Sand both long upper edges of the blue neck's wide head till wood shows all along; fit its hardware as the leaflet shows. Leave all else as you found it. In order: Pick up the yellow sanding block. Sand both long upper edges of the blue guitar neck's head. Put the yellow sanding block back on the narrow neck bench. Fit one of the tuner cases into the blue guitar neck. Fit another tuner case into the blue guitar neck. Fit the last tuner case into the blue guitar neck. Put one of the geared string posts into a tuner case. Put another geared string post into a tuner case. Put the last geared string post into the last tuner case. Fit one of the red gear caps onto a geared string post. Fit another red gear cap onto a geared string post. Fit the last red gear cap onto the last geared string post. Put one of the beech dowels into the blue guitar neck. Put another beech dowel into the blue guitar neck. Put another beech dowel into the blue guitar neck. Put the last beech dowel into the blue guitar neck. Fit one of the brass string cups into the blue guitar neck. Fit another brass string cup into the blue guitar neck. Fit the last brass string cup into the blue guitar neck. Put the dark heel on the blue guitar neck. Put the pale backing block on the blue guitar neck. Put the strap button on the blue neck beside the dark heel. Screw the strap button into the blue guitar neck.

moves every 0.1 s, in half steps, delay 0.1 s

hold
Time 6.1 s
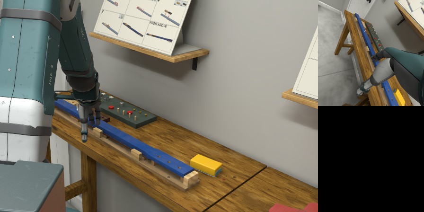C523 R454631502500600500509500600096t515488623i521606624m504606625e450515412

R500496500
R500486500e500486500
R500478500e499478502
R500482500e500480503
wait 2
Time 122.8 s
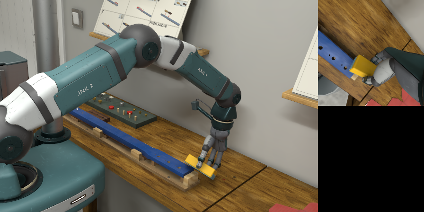C523 R542654491453574452550567555043t514519624i521575625m504580625e491553453

R483506509500496500500
R476506513500494500500
R474506514
R483506503
R495506490499502501500t508533490m501486497
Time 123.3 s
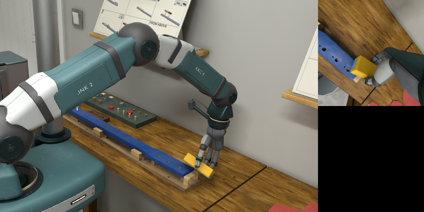C523 R539654494455575451549567557043t509519623i520575625m504581625e490552454

R506506481499504501500
R511506480
R502506489
R489506500500498500500
R479504511500496500500
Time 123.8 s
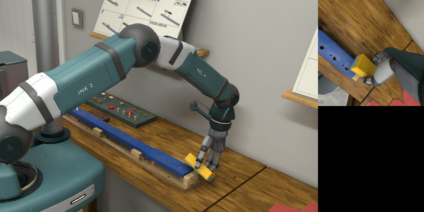C523 R541655492454574451549567555043t514518624i521575625m505579625e491553453

R476506513500494500500
R482506505500498500500t508533490m500488497
R493508493
R502508483499504501500
R508508480499504501500
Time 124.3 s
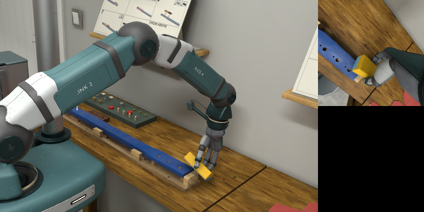C523 R540655493455575451549566557043t513519624i521575625m504579625e490552453

R501508487
R489506498500498500500
R479506508500496500500
R475506512499496501500
R482508505
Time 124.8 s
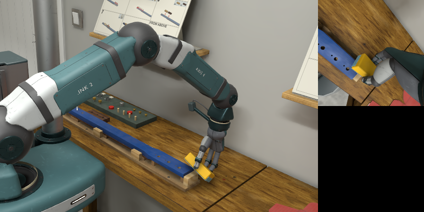C523 R540655492455575451549566556043t513519624i520575625m504578625e490552454

R493508493499500501500t506534490
R501508484499504501500
R505508480
R500508486
R490506496500498500500t502534490
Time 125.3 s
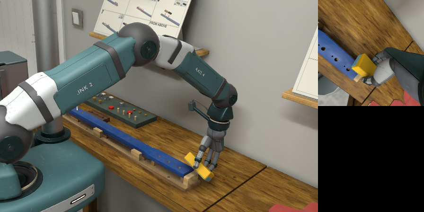C523 R540655492454574451549567556043t516519624i521575625m504578625e491553453

R479506508500496500500
R476508511499496501500
R483508503
R493508493499500501500
R501506484500504500500
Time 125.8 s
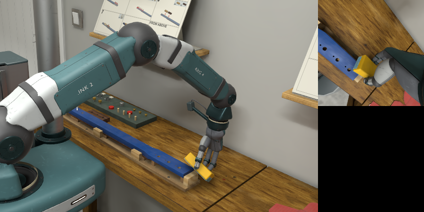C523 R539655493455574451548567556042t509519623i520575625m504579625e490552454

R506506481
R501508487
R490506499499498501500
R479506508499496501500t502534490
R476506511499496501500
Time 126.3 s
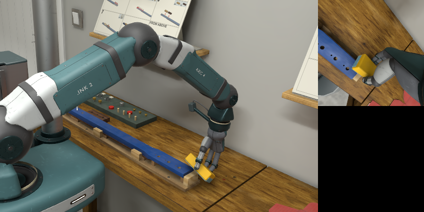C523 R540655492454575451549567556042t512519624i520575625m504578625e490552453

R483506503
R493508493499502501500t510533490
R502508483
R508506480499504501500
R501506487
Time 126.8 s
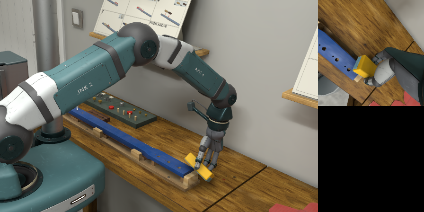C523 R540655492454574451549567556042t513519624i521575625m505579625e491553453

R489506498500498500500t503533490
R479506508500496500500
R475508512499496501500
R483508503499498501500
R493508490499500501500t510533490
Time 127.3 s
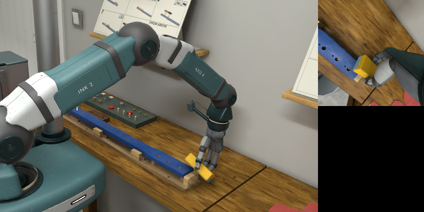C523 R539655493455574451548567557042t506520623i520575625m504580625e490552454

R502508483499504501500
R505508480499504501500
R500506486t506533490
R489506498500498500500
R479506508500496500500
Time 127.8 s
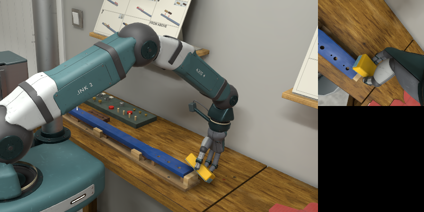C523 R540655492454574452549567556042t512519624i521575625m504579625e490552453

R476506511499496501500t503533490
R483506503
R494506492499500501500
R504506484499504501500t512532491
R506506481
